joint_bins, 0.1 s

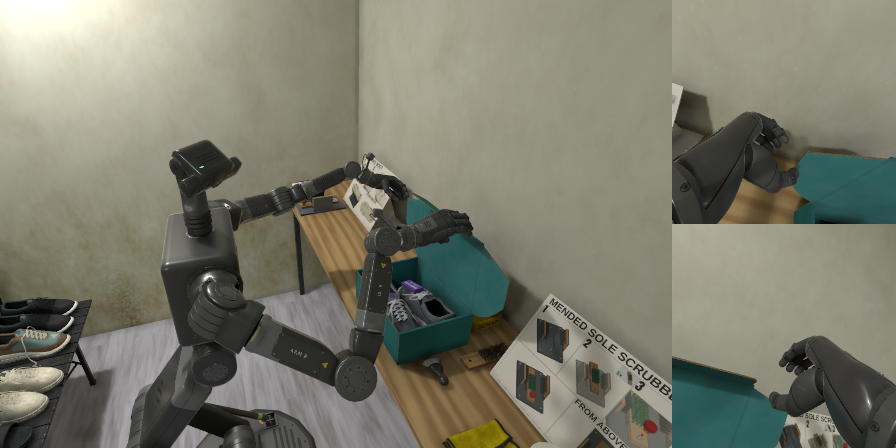R joints 58 26 -26 109 8 -68 48, 625 -175 1254, 79 19 -59, 62 -19 76, 41, tips 15 19 124, 21 75 125, 4 75 125, -13 76 121, -27 78 109. L joints 73 40 -42 54 78 -49 44, 728 325 1123, 37 -73 -57, -89 -45 -1, 41, tips 15 -19 124, 21 -75 125, 4 -75 125, -13 -76 122, -27 -78 109. Torso joints 324. Base. Camera 76 -922 1762, 26 84 -48, 95 -30 -2

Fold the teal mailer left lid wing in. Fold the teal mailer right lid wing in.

128 133 137 122 145 128 127 108 128 128 128 128 128 128 128 128 128 128 128 128 128 128 128 128 128 128 128 128 128 128 109 128 128 128 128 128 128 128 128 128 128 128 128 128 128 128 128 128 128 128
